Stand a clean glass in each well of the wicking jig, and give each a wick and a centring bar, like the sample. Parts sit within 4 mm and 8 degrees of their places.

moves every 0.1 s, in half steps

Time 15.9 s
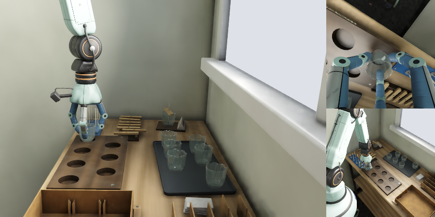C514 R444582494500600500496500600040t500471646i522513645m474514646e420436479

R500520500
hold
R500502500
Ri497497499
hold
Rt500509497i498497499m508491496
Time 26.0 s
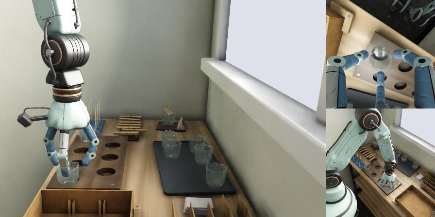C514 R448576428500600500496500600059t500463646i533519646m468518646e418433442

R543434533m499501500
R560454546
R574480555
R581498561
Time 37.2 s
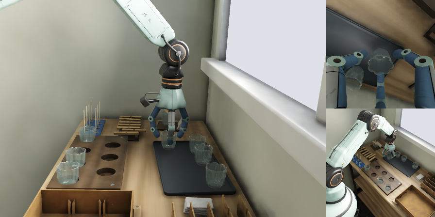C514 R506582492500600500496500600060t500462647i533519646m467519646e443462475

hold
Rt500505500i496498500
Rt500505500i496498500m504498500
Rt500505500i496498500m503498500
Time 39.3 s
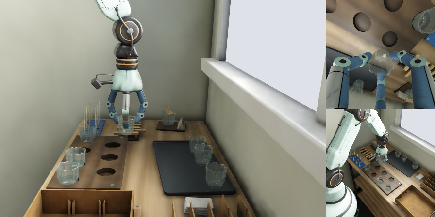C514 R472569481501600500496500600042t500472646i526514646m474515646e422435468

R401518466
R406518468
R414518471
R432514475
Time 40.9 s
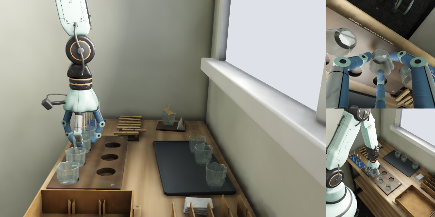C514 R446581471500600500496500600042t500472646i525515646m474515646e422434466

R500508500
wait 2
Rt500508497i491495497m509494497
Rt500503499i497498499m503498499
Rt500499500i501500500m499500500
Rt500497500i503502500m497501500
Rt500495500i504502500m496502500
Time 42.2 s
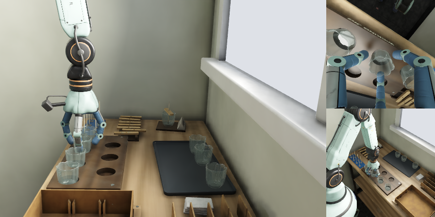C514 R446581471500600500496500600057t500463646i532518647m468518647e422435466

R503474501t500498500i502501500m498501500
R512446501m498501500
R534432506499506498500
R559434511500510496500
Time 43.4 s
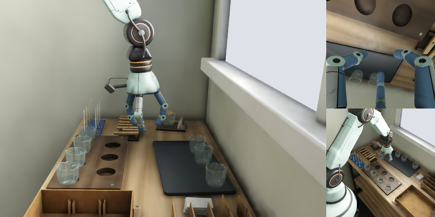C514 R488569478510600501519498598061t500461646i533519647m467519647e429441468

R603512519503516492500
R603512519505518491500
R600512518504516489500
R590510516503514492500
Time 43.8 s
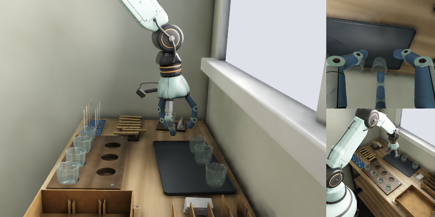C514 R514571483516599501532494595061t500461646i533519647m467519647e438453470

R571508512502512495500
R548506508502508495500
R524502504
R507500501
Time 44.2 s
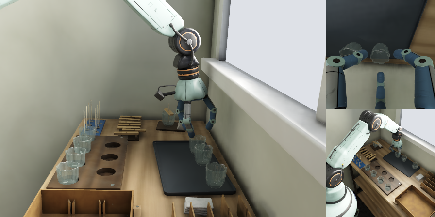C514 R525573485519598501537492592061t500461646i533519647m467519647e443461471

hold
hold
R509520500
R515540499
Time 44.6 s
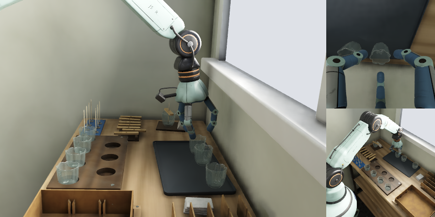C514 R526575485519598501537492592061t500461646i533519647m467519647e444462471

R511546499
R504538500
R500524500
hold
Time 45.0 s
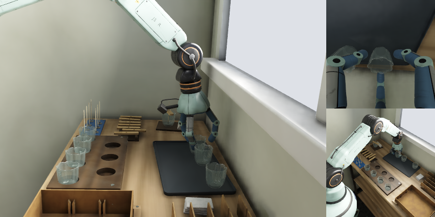C514 R527582484519598501537492592061t500461646i533519647m467519647e447468471

hold
hold
Rt500504500i496497500m505497500
hold
Rt500504500i496497500
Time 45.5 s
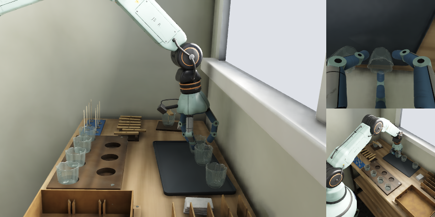C514 R527582484519598501537492592053t500465646i530517647m471517647e447468471

Rt500504500i496498500m505497500
Rt500504500i496498500m504497500
Rt500504500i496498500m505497500
Rt500504500i496498500m505497500
Rt500499500i499500500m501500500
Rt500504499i494497498m506497498
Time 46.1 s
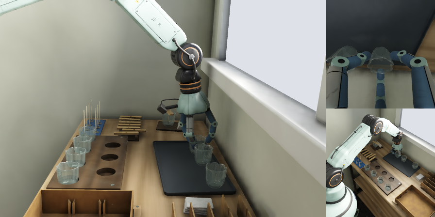C514 R527582484520598501537492592045t500469647i527515647m475515647e447468471

Rt500508497i489494496m511493495
R500496500t500512496i486492494m515491493
R496474500
R487446500
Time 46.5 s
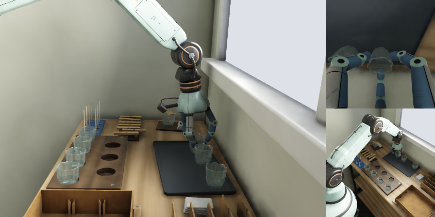C514 R527580484519598501537492592042t500470646i525514646m476514646e446467471

R473422500500498500500m513492495
R457416499500494500500
R432434498500488500500
R410464498500482500500
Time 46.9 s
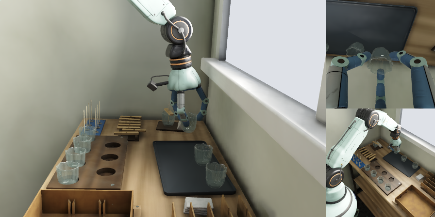C514 R517564484520598502533491594042t500470646i525514646m476514646e437451470

R396486497499478503500
R394500498499478503500
R394506498501478502500
R393506499501476502500
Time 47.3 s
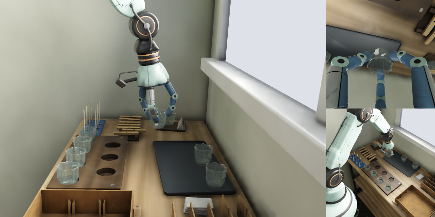C514 R495563484519598505517491598042t500470646i525514646m476514646e425438468

R392506497499476503500
R396508497498478501500
R408522498500480500500
R421536499501482502500
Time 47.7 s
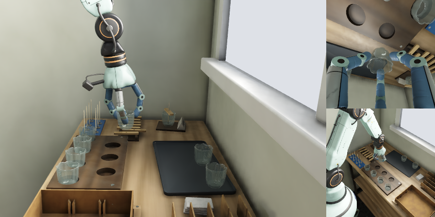C514 R472566484519598508500492600042t500470646i525514646m476514646e417431467

R451542500501488502500
R476540501
R493526499
hold
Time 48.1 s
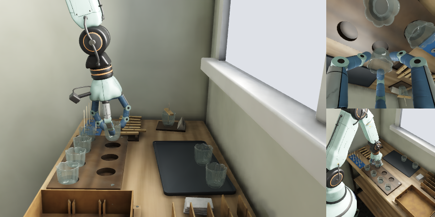C514 R465574484517598509495491599042t500470646i525514646m476514646e420433468

R500500500
hold
hold
hold
R502514499i488492495m512491495
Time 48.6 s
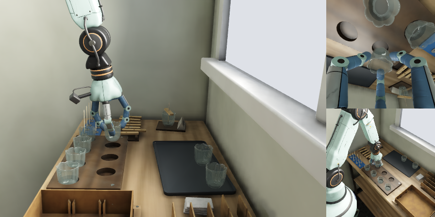C514 R465574484517598509495491599042t500470646i525514646m476514646e420433468

R503526501
R503530501
R501526502
R500520500
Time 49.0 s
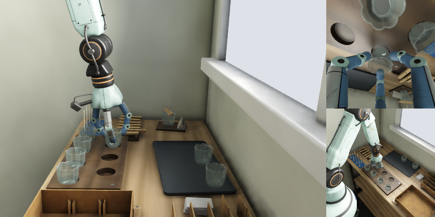C514 R466580484517598509495491600042t500469646i525514646m476513646e424437469

R499516498
R499508498
hold
hold
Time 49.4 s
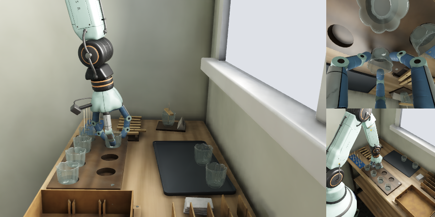C514 R466581484517598509495491600042t500470646i525514646m476513646e426438470

Rt500508498i491494497m509493497
Rt500503499i497498499m503498499
Rt500499500i501500500m499500500
Rt500497500i503501500m498501500
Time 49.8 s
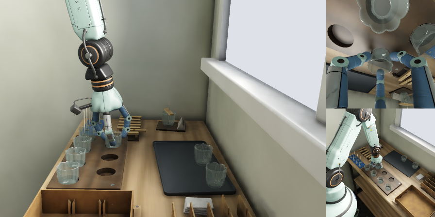C514 R466582484517598509495492600044t500469646i525515646m474514647e426438470

Rt500495500i504502500m497502500
hold
Rt500498500i503502500m497502500
Ri503501500m497502500
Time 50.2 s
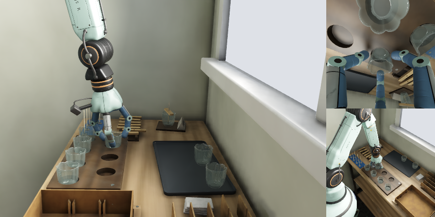C514 R466582484517598509495491600052t500464646i529517646m471516647e426439470

Rt500499501i502501501
hold
Rm499501500
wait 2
R501474502t500498500i502502500m498501500
R503444501
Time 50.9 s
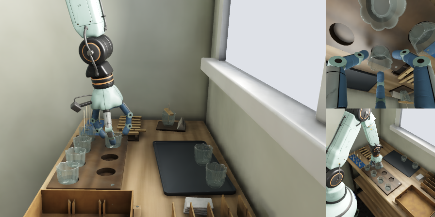C514 R466580484517598510495491599057t500463647i531518647m468518647e424437469

R515420495m498501500
R532416489497500499500
R562438481
R588466475496500497500
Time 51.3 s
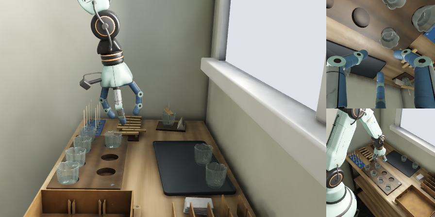C514 R475563481518598508495493600061t500462647i533519647m467519647e415429466

R600496471496500497500
R600514471496500497500
R600524471496500495500
R600524471496500495500
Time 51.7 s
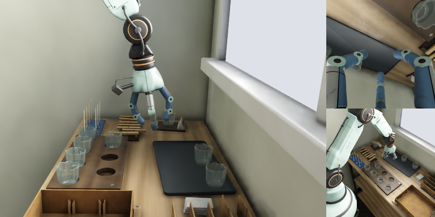C514 R497566474520598505495496600061t500462647i533520647m467519647e426438464

R600524471496500495500
R599524469496502495500
R596524473497502495500
R588520475497500495500
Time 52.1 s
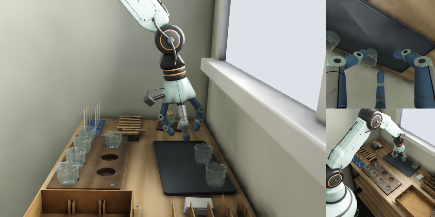C514 R518571468522598503495498600061t500462647i533520647m467519647e437451462

R570516479
R547512488498500496500
R523506493
R508502498
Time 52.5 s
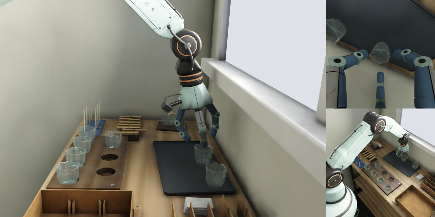C514 R527573465523597502495499600061t500462647i533520647m467519647e443459461

hold
hold
R507520501
R514540502
R512548501
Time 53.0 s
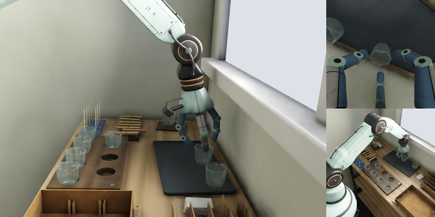C514 R528577465524597502495499600061t500462647i533520647m467519647e445463461

R504540500
R500524500
hold
hold
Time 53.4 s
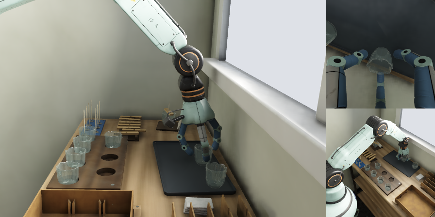C514 R529583466524597502495499600061t500462647i533520647m467519647e447467461

hold
Rt500506500i495497500m505498500
hold
Rt500506500m505497500
Rt500506500i495497500m504497500
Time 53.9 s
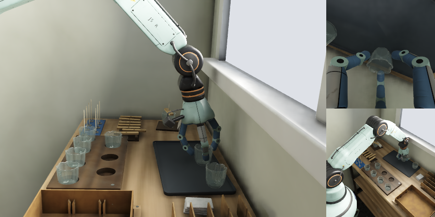C514 R529582466524597502495499600051t500467647i529517647m471517647e447466461

Rt500506500i495497500m504497500
Rt500506500i495497500m505497500
Rt500501500i500499500m505497500
Rt500505498i494496498m505497498
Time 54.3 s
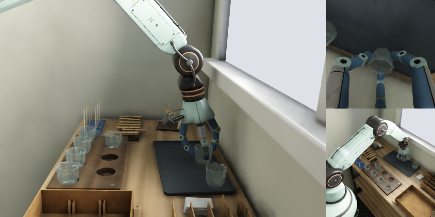C514 R529582466524597502495499600044t500471648i527516647m474515647e447466461

Rt500509496i489493495m510494496
Rt500510496i488493495
R496486500i488492495
R490460498t500510497i487491495m511494496
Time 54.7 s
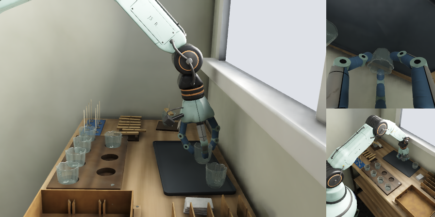C514 R528580466524597502495499600042t500472647i526516647m475514647e446465461

R481434498t500511496i486490494m513493495
R470416497t500512496i485490494m513493494
R450418498
R427434496
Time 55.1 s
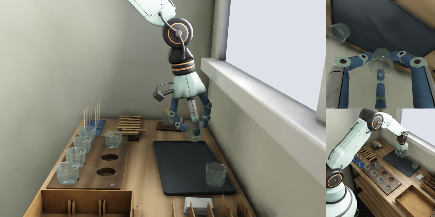C514 R520564465524597502495499600041t500472647i526515647m476514646e438451461

R411464495m512493495
R403496494
R401518493
R400526491499500503500
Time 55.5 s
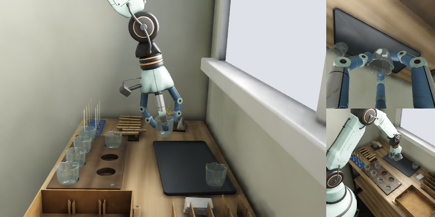C514 R499564464524597502495499600041t500472647i526515647m476514646e427438460

R398530492
R401532493
R403530494
R408528494
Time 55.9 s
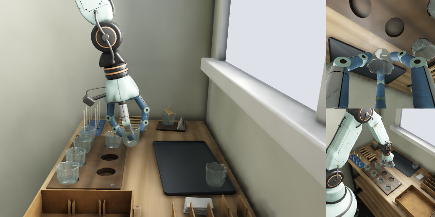C514 R477570462524597501495500600041t500472647i526515647m476514646e421433460

R422524496
R442520495
R465512497
R484504499
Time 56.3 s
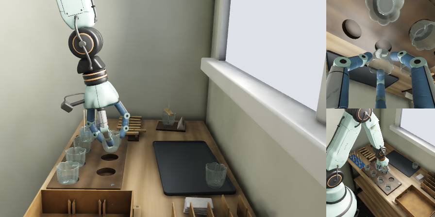C514 R466574462524597501495500600041t500472647i526515647m476514646e419432459

hold
hold
hold
R501516497
R500528496
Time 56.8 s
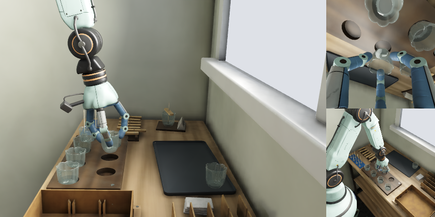C514 R466575461523597501495500600041t500472647i526515647m476514646e420433459

R501530497i486489494m512493496
R500526500
R498522501
R500518500
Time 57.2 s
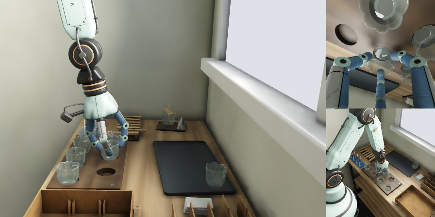C514 R466581461523597501495500600041t500472647i526515647m476514646e425437460

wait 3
Rt500509497i489492496m509495497
Rt500503499i496497499m503498499
Rt500499500i501500500m499501500
Rt500497500i503502500m497502500
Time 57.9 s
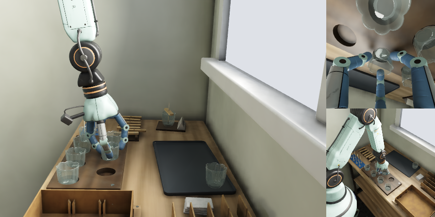C514 R466582461523597501495500600043t500471647i526515647m474514646e426438460

Rt500495500i504502500m496503500
Rt500492500i506503500m494504500
Rt500494500i504502500m496502500
Rt500497500i502501500
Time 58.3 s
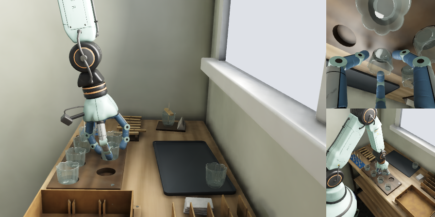C514 R466582461523597501495500600056t500463647i531518647m469518646e426438460

hold
hold
R500476500t500499500i501501500m498501500
R502450499500500500500
R509426496
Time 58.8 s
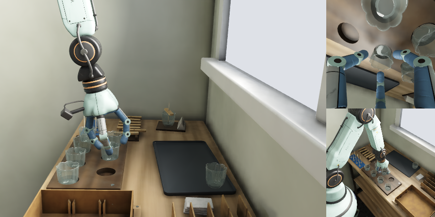C514 R467577461524597501495500600059t500462647i532519647m468519646e422434459

R522420489t500499500i501500500
R548440481502500499500
R574470470
R589496463499500498500
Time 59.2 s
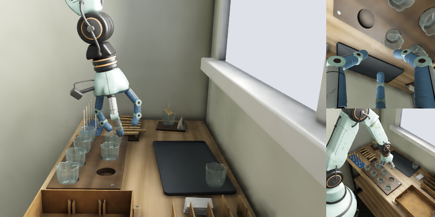C514 R476564457524597502495499600060t500462647i533519647m467519646e416429457

R592510461
R591516462
R590516460501500497500
R591516462
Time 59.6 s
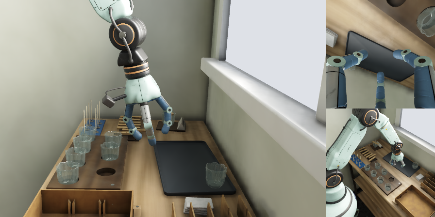C514 R494566450524597501495500600060t500461647i533519647m467519646e426438453

R591518462500500496500
R591518462
R588516461
R584514463
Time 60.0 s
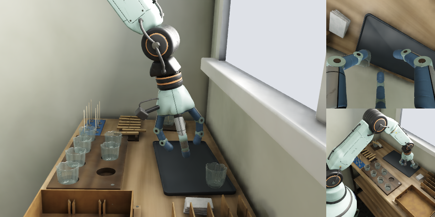C514 R515570440526597502495500600060t500461647i533519647m467519646e437450449

R578514468500500496500
R559510475
R540508482
R522504491
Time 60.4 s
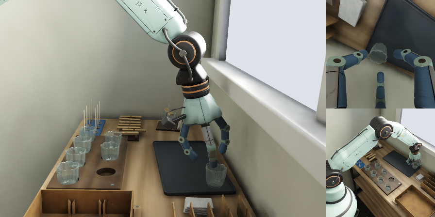C514 R529573434527596502495499600060t500461647i533519647m467519646e443460445

hold
hold
hold
hold
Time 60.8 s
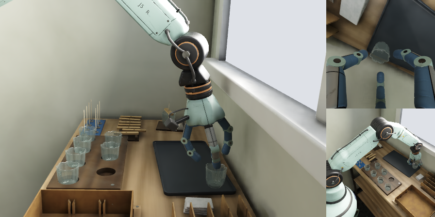C514 R530573434527596502495500600060t500461647i533519647m467519646e444461445

R509518500
R516538501
R513546500
R504540500
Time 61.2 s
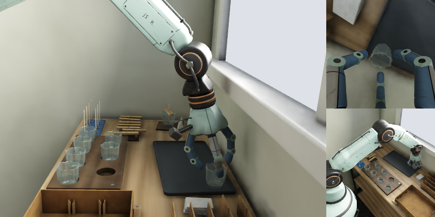C514 R532579434527596502495500600060t500461647i533519647m467519646e446467445

R500524500
hold
R500500500
hold
Rt500505500i495497500m504498500
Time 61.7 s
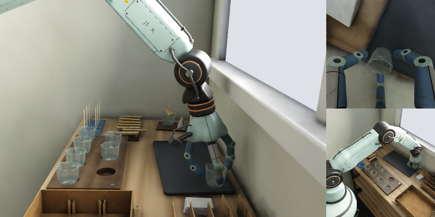C514 R532582434527596502495500600060t500461647i533519647m467519646e447469445

hold
Rt500505500m504498500
Rt500505500i495497500m504498500
Rt500505500i495497500m504498500
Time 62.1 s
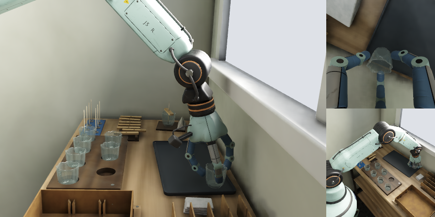C514 R532582434527596502495500600049t500467647i528516647m471517646e447469445

Rt500505500m504498500
Rt500501500i499500500m504498500
Rt500503499i496498498m503498499
Rt500507497i491494496m508495497
Rt500512496i485491494m512493495
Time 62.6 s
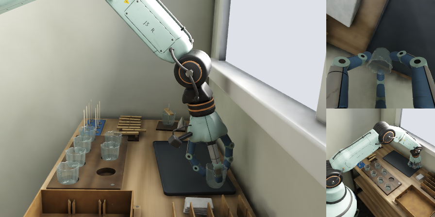C514 R532582434527596502495500600043t500470647i525515646m474515646e447469445

R498496501t500512496i485491494m513492495
R493474499
R484450499500502500500
R470428499501508502500m512493495
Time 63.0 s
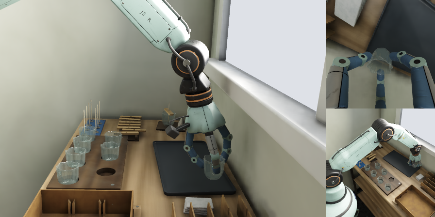C514 R530575434527596501496500600042t500471646i525515646m475514646e445464445

R458418501502514504500
R441430502503530505500
R427452505502546508500
R424480508503554510500
